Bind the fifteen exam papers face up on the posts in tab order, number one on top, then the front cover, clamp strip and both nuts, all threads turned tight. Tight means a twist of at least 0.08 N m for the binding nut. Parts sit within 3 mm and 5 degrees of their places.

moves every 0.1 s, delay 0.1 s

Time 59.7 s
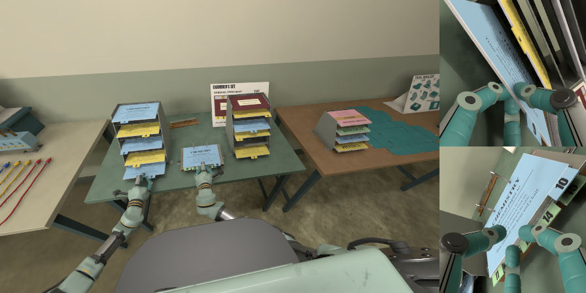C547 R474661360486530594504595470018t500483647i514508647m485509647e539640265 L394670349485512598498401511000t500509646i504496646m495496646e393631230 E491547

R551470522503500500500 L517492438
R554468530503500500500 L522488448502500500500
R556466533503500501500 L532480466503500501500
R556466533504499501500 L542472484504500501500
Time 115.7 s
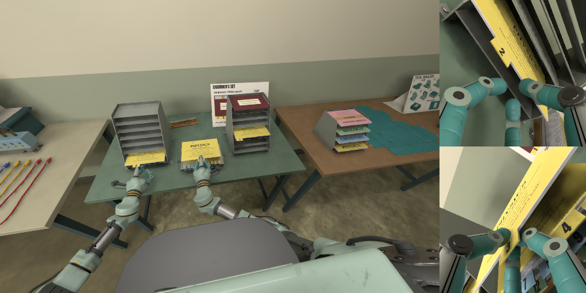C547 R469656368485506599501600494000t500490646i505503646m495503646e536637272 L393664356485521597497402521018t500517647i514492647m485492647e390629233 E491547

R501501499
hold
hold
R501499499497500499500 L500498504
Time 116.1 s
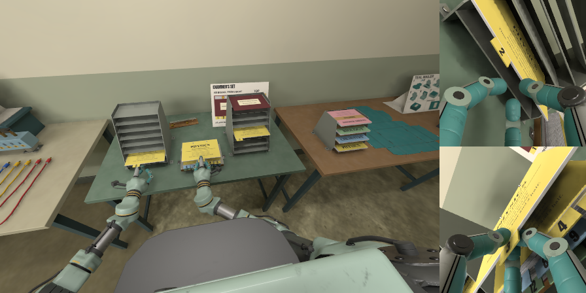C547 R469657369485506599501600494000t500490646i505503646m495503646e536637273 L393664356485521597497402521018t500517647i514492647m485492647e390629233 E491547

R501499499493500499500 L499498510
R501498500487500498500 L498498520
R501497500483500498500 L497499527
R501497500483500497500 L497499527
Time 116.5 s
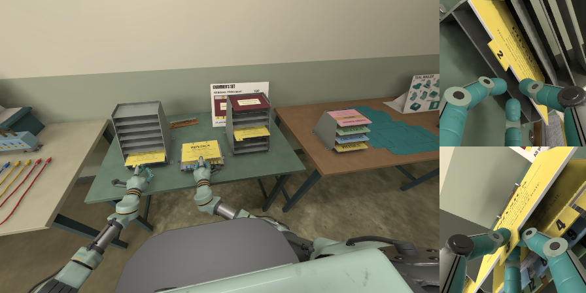C547 R470657369485513598502599488000t500490646i505503646m495503646e536637272 L393664359485521597497402521018t500517647i514492647m485492647e391629236 E491547

R500497499486500498500 L497499522
R500498499491500498500 L498499513
hold
R501498499498500500500
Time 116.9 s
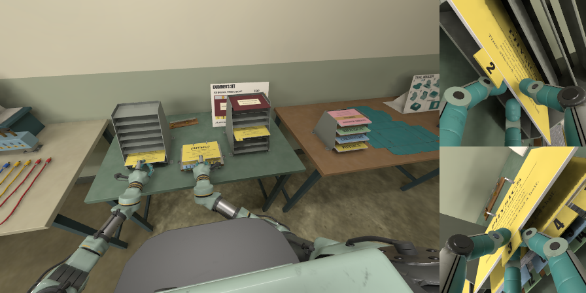C547 R470658369486528595504596473000t500490645i505503646m495503646e535637272 L392664366485521597497402520018t500517647i514492647m485492647e393629243 E491547

Rt500529480m535480464 Lt500496500i496502500m504502500
R501499499t500522486i474485476m528484475 Lt500495500i495503500
Rt500509496i491495493m510494492 Lt500495500i495503500m505502500
Rt500499501i505503500m495503500 Lt500495500i494503499m505502500
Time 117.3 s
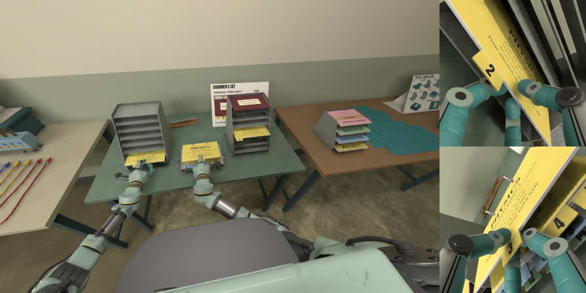C547 R469657369486530594505595470000t500490645i505503646m495503646e535637272 L391664367485521597497402521012t500514647i512493647m487493647e393629244 E491547

Rt500498501i506503501m494503500 Lt500495500i494503499m505503500
Rt500498501 Lt500500499m505503500
Rm496501501 L501498499501500500500t500501499i495504499m505504499
R502498495t500499500i502500500 L502497496503500500500t500492496i492506495m508505495
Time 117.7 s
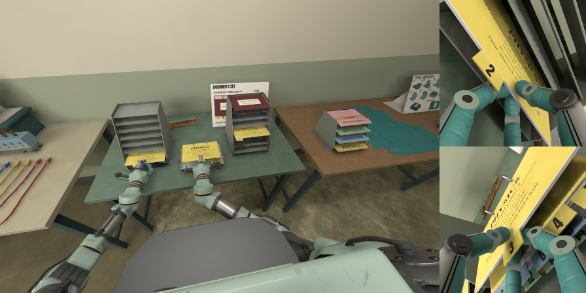C547 R469658369486531594504595470008t500488647i510506646m491506646e535637272 L391664367485521597497402521005t500511648i508494648m491494648e393629244 E491547

R503498490 L502497492506500501500t500479489i478513483m521513483
R504498483 L503497486509500502500t500469480i468519468m532519468
R505498479 L503498482510500502500t500468477i465521463m535521464
R505498476 L504497480511500502500i466521464
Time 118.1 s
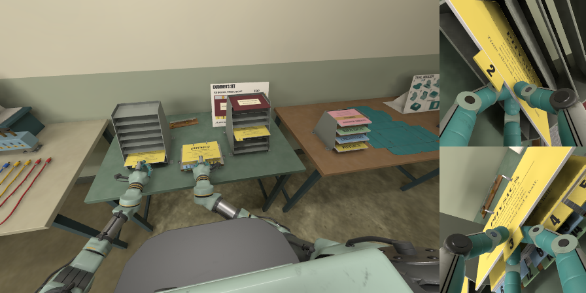C547 R470658366486531594504595470011t500487647i511507647m489507647e536638270 L392663366485516598497401516000t500509646i505496646m494496646e397632241 E491547

R505498480 L504496483510500502500e494498493
Le485492500
L503496495e481489506
R501499498 Le479486510
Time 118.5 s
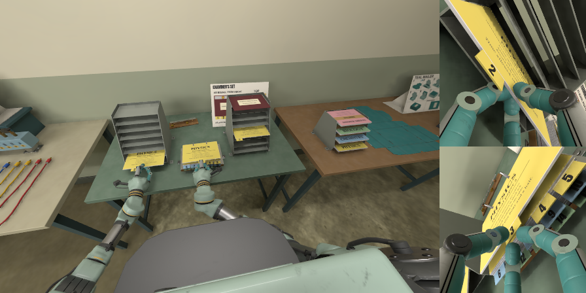C547 R471657361486531594504595470011t500487647i512507646m488507647e538640266 L392663361485505599499400505000t500509646i504496646m495496646e397633238 E491547

Le479485511
Le479484513
Le480484514
R502498498t500497500i503502500m497501500 L501498497e482485513
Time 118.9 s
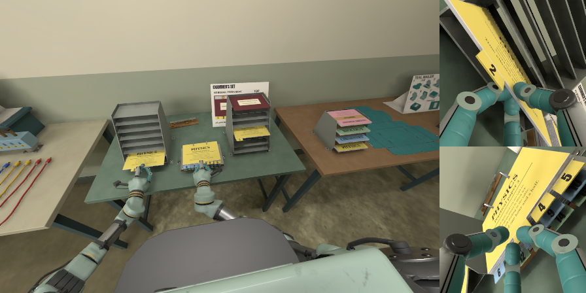C547 R471658360486531594504595470011t500487647i512507646m488507647e538640265 L393663361485504599499400504000t500509646i504496646m495496646e391629240 E491547

R506496491m497502500 L503497484503500500500e485490499
R513493484t500497500 L506496467506500501500
R526489487501500500500 L509496448506500501500
R538486498502500500500 L512496437
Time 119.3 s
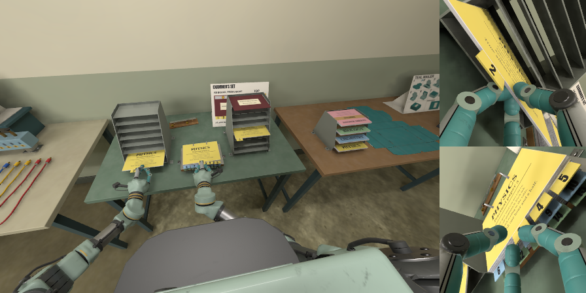C547 R471657359486531594504595470016t500484647i514508646m486508647e539640264 L393662359485503599499400503000t500509646i504496646m495496646e386625240 E491547

R550484513503500501500 L515494435
R557483525504500501500 L520493440
R561483531504500501500 L530489457500500500500
R563482534504500501500 L540484475499500500500
